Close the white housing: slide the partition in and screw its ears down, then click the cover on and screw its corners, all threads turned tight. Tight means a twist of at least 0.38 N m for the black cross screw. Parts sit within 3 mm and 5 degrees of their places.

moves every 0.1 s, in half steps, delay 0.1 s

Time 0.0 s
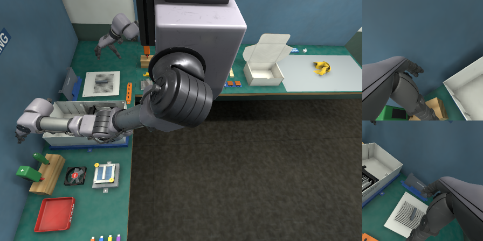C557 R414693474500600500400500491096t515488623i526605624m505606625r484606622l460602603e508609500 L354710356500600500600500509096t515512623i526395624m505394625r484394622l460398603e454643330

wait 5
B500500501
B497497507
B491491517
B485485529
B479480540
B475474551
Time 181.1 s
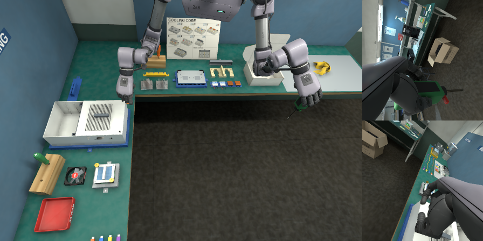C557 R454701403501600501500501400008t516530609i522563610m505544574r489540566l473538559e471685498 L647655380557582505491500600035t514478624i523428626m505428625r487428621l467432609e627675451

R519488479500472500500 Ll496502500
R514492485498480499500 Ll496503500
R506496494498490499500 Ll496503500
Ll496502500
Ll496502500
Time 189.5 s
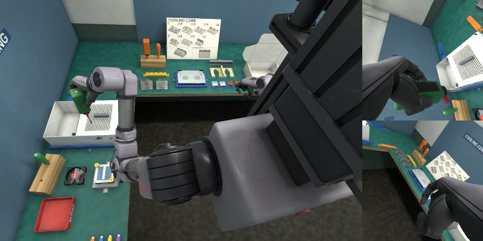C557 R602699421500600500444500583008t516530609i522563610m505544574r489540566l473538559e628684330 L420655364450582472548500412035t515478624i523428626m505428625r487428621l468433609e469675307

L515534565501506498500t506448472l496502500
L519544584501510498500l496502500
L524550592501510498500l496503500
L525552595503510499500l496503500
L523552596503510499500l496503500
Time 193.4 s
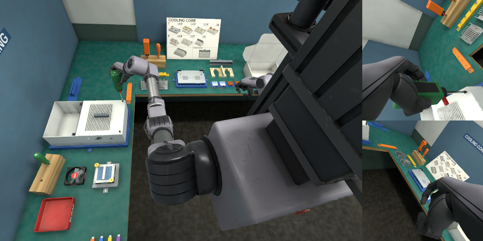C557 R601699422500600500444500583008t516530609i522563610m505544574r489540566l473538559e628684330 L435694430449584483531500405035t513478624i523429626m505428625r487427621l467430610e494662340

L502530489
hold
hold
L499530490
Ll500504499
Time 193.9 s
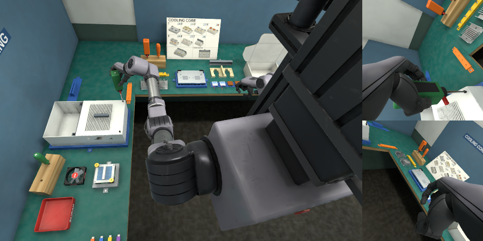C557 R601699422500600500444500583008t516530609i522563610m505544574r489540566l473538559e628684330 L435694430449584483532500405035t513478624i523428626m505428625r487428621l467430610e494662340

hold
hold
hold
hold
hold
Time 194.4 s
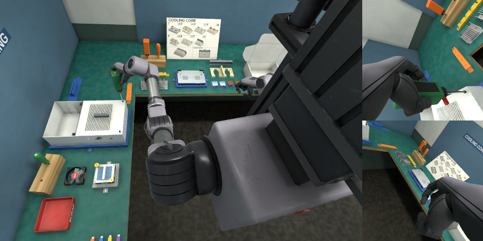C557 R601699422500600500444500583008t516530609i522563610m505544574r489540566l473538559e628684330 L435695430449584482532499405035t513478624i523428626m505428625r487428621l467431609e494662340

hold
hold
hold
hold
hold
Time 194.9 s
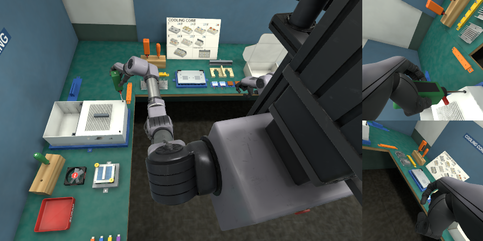C557 R601699422500600500444500583008t516530609i522563610m505544574r489540566l473538559e628684330 L435695430449584482532499405035t513478624i523428626m505428625r487428621l467431609e494662340

hold
L501526491
hold
L501528491
hold
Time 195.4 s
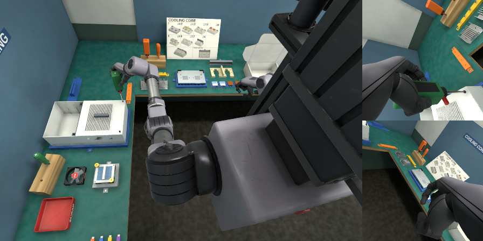C557 R601699422500600500444500583008t516530609i522563610m505544574r489540566l473538559e628684330 L436695430449584483532499405035t514478624i523428626m505428625r487428621l467431609e494662340

L499528490
hold
hold
hold
hold
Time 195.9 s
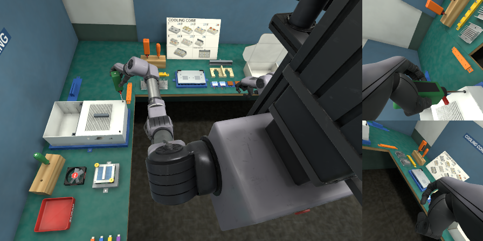C557 R601699422500600500444500583008t516530609i522563610m505544574r489540566l473538559e628684330 L435695429449584482532499405035t514478624i523428626m505428625r487428621l467431609e494662340

L499528490
hold
L500528493
hold
L499528490
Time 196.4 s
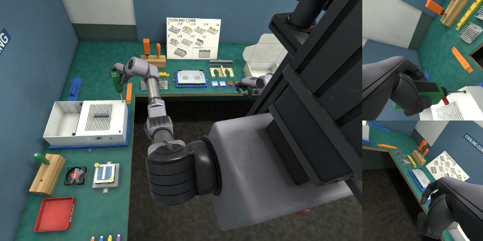C557 R601699422500600500444500583008t516530609i522563610m505544574r489540566l473538559e628684330 L435696430449584482532499405035t514478624i523428626m505428625r487428621l467431609e494662340

hold
Lt506449474r501507498
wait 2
L503522492498496499500
L502514494500488500500
L500506496500482500500
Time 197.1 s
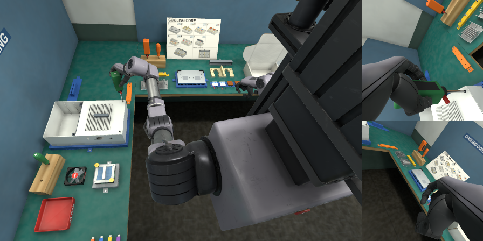C557 R601699422500600500444500583008t516530609i522563610m505544574r489540566l473538559e628684330 L435696429450584481534499406035t516477623i523427626m505428626r487428621l468432609e494661341

L499498497500478500500
L499494502500478500500
L498490503502478501500
L498490503502484501500
L499494502500490500500
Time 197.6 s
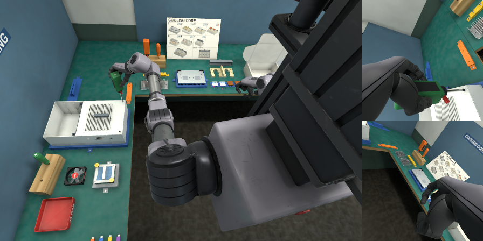C557 R602699421500600500444500583008t516530609i522563610m505544574r489540566l473538559e628684330 L435695429455585471553499415035t515478624i523427626m505428625r487428621l468432609e494655346

hold
L501498503500496500500
L501496503500494500500
L499496502500494500500
hold
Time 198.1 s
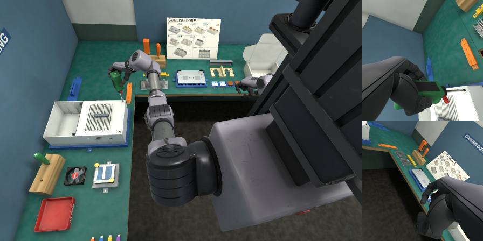C557 R602699421500600500444500583008t516530609i522563610m505544574r489540566l473538559e628684330 L435694429457585468558499419035t515478624i523427626m505428625r487428621l468432609e494653348

L500498500
hold
Lt507448473i497532488l499502500
L500498500
L504490491502500504500
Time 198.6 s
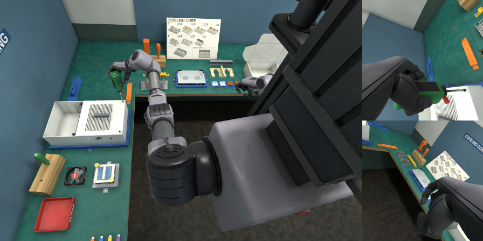C557 R602699421500600500444500583008t516530609i522563610m505544574r489540566l473538559e628684330 L435694429458585468559499419035t516478624i523427626m505428625r487428621l468432609e494653348

L506482476504500505500
L509482449505498503500
L509484427503498502500
L508488410501498503500
L507490404499498502500
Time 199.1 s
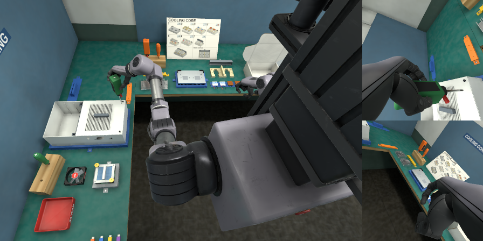C557 R602699421500600500444500583008t516530609i522563610m505544574r489540566l473538559e628684330 L437690417455585471559503419035t516478624i523427626m505428625r487428621l468433609e497664339

L505492401500496500500
L505494401
L505496403497496501500
L505496408r500506499l499502500
L504498417
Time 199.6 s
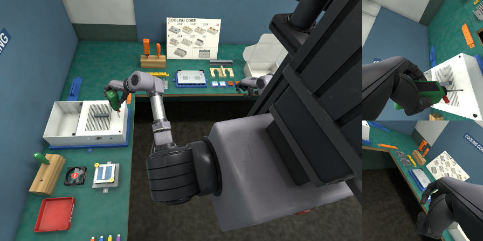C557 R602699421500600500444500583008t516530609i522563610m505544574r489540566l473538559e628684330 L439689391456584470561504421035t516478624i523427626m505428625r487428621l468433609e501678320

L503502428t507448472l499502500
L503504454l499503500
L502504475r500507499l499503500
L500502488500498500500l499503500
Ll499503500
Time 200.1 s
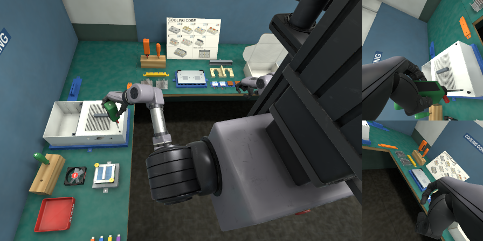C557 R602699421500600500444500583008t516530609i522563610m505544574r489540566l473538559e628684330 L440689377456584469561503421035t516478624i523427626m505428625r487429622l468433609e503684307

Ll499503500
Lr500507498l499503500
L499500502498500499500l499503499
L499504502497496498500l499503499
L498510503495494497500l499503500
L498514503495494497500l499501500
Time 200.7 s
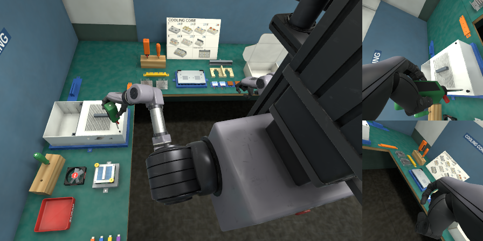C557 R602699421500600500444500583008t516530609i522563610m505544574r489540566l473538559e628684330 L439690377458584467563502423035t516478624i523427626m505428625r487429621l468434609e502683308

L499516502l499502500
L500520500l499503500
L500524500l499503500
L503528499498500499500l499503500
L504532498t507448473l500504499
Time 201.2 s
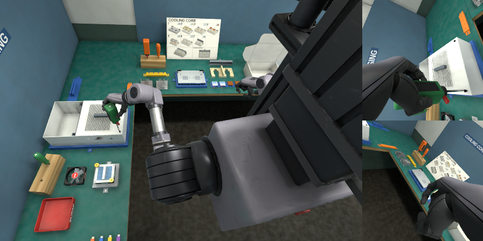C557 R601699422500600500444500583008t516530609i522563610m505544574r489540566l473538559e628684330 L439693378459584465565500424035t515478624i523428626m505428625r487428621l468433610e502683308

L504532493
L505532492t508448473r501507499l500504499
hold
L505532492l500503500
hold
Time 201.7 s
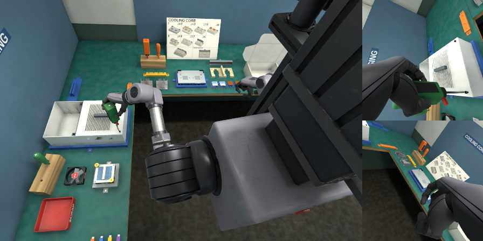C557 R601699422500600500444500583008t516530609i522563610m505544574r489540566l473538559e628684330 L438694379458584465565501424035t511479623i523429625m505428625r487427621l467431609e502683308

hold
L508534488
hold
hold
L503514495
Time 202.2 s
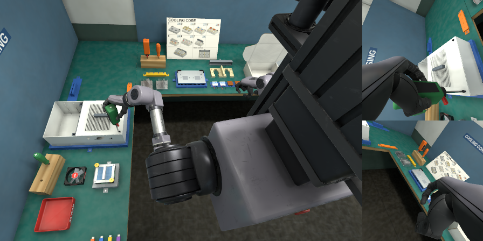C557 R601699422500600500444500583008t516530609i522563610m505544574r489540566l473538559e628684330 L439696378458584465565500424035t513479623i523429626m505428625r487428621l468432609e503684307

hold
hold
hold
L503504495
L503492495
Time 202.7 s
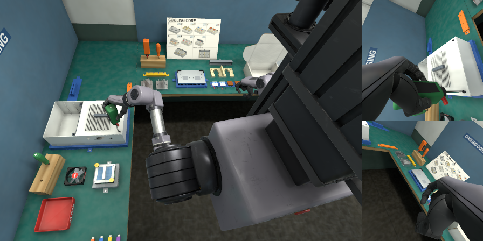C557 R601699422500600500444500583008t516530609i522563610m505544574r489540566l473538559e628684330 L439696378458584465565501424035t513479623i523429626m505428625r487428621l468432609e503684307

L502476497499498497500
L500460500501496498500
L500466504504492498500
L501478503504488498500t507447473
L501490503503490499500
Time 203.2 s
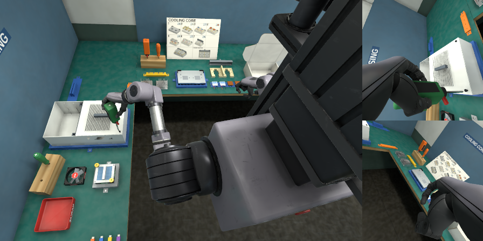C557 R602699421500600500444500583008t516530609i522563610m505544574r489540566l473538559e628684330 L439690377462585465568500427035t513479624i523429626m505428625r487428622l468432609e502682310

hold
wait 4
L500500500
Lt506447473
hold
hold
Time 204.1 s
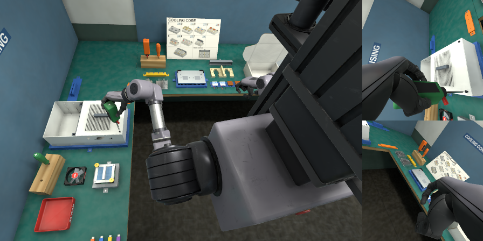C557 R602699421500600500444500583008t516530609i522563610m505544574r489540566l473538559e628684330 L439690378463586464570501429035t512479623i523429626m505428625r487428622l467432609e502682311

L502506501
L502512501
L500516500
L500516500
L500520500
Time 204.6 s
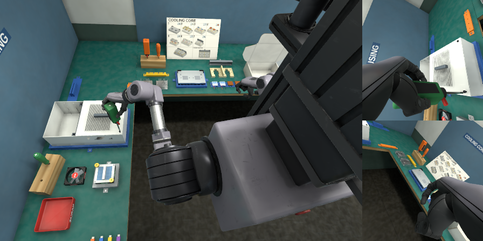C557 R602699421500600500444500583008t516530609i522563610m505544574r489540566l473538559e628684330 L440693378463585464570501429035t511479623i523429625m505428625r487427622l467431609e502683310

L500522500
L501526498
L505530496t511447474i498529489m500516495l500503500
L506530494499500497500t513447473l500503500
hold
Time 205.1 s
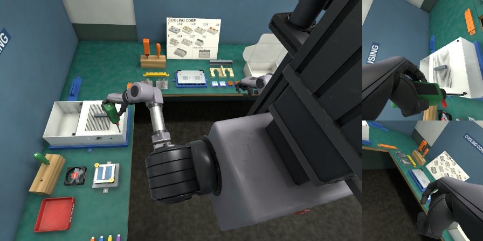C557 R601699422500600500444500583008t516530609i522563610m505544574r489540566l473538559e628684330 L439694379462585464570502429035t507479623i522431625m505429625r487426622l467428609e502683309

L504526493
hold
hold
Lt511448473i497531488m500517494l500503500
L500528488l500503500
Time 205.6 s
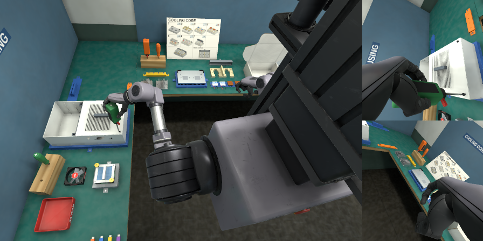C557 R602699422500600500444500583008t516530609i522563610m505544574r489540566l473538559e628684330 L440695379462585464571502430035t512479623i523429626m505429625r487428621l467431609e503683310

Lt509447473r501507498l500503500
L503530495
hold
Li498529488m500515495l500504499
hold
